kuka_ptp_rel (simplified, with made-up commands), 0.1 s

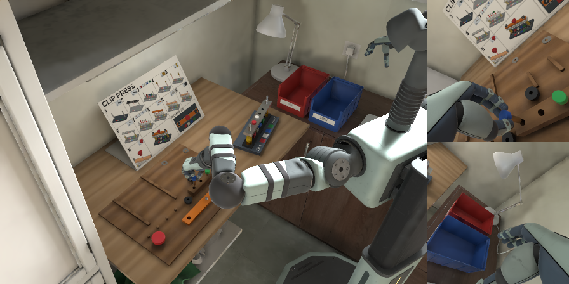R joints 171 67 44 117 79 -12 -45, 427 -348 318, 0 0 -100, 100 0 0, 81, tips 13 -10 103, 18 89 104, 3 90 105, -11 90 102. L joints 146 84 29 120 72 34 -19, 414 459 89, 1 0 -100, -75 -66 0, 11, tips 13 -27 105, 20 -51 105, 5 -51 106, -8 -35 48. Torso joints 754. Base. Camera -394 822 1091, 64 -35 -69, -48 -88 0

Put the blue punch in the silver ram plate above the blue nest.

L: PTP_REL {A1 -0.23, A2 -4.01, A3 0.91, A4 0.75, A5 0.86, A6 -2.44, A7 4.13}
L: GRIP(0.0)
L: SET_ring({ring_x 0.0, ring_y -0.9, ring_z -0.8})
